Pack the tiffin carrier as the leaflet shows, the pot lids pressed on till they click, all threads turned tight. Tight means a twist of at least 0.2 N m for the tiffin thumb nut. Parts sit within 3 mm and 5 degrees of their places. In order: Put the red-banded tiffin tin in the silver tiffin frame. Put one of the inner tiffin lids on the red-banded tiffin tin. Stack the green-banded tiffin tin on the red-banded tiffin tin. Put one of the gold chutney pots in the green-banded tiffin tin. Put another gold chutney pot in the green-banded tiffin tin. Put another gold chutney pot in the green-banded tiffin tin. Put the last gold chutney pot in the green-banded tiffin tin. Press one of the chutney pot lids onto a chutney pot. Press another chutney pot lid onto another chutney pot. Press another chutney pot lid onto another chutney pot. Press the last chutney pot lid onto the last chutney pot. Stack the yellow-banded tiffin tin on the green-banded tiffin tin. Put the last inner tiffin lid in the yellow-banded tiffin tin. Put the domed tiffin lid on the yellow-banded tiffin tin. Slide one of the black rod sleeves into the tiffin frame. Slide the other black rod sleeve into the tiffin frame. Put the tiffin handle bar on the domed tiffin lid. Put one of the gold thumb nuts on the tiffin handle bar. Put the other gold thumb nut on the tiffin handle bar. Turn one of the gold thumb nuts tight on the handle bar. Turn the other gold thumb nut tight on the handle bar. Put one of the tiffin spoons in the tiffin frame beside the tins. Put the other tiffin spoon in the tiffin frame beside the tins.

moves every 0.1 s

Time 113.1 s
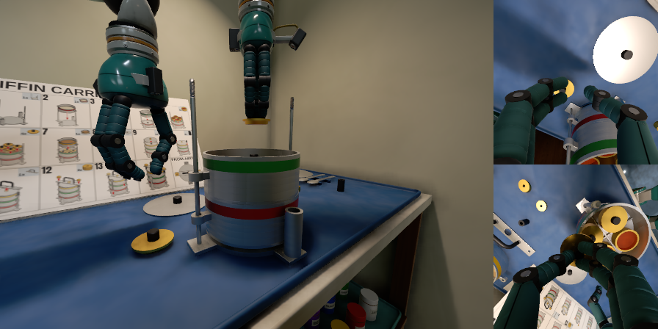C510 R509490335501600500497500400001t500490645i512511647m488506646e579438312 L465513315499600500541500591020t500519646i512482647m488481646e411444265 E478509

R467510462500496501500e478496503
R472516466500497501500
R482522476499498500500
R491524487499498500500
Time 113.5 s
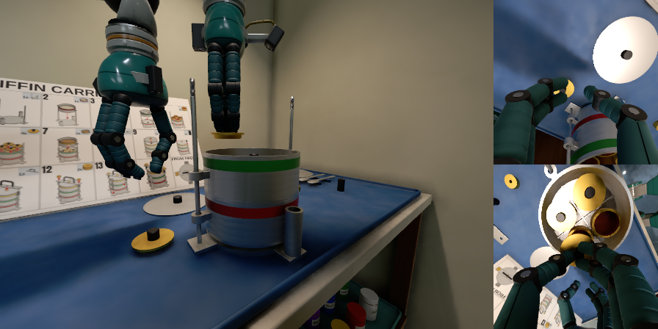C510 R496498320501600499502499400001t500490645i512511647m488506646e570438314 L465512315499600500541500591020t500519646i512482647m488481646e411444265 E478509

R497516495
hold
R500500500
hold
R500501500
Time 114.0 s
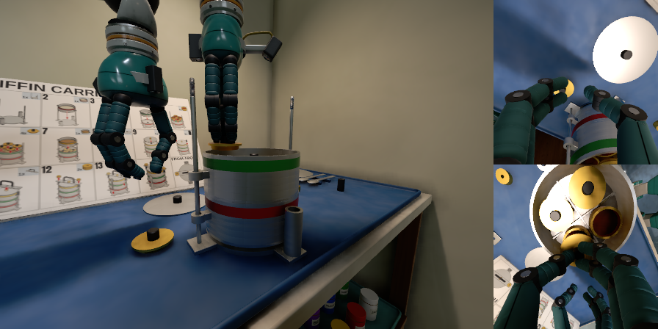C510 R496501319500600499503499400001t500490645i512511647m488506646e570440315 L465512315499600500541500591020t500519646i512482647m488481646e411444265 E478509

R500504501
R501508501499500499500
R500512500
R499513500
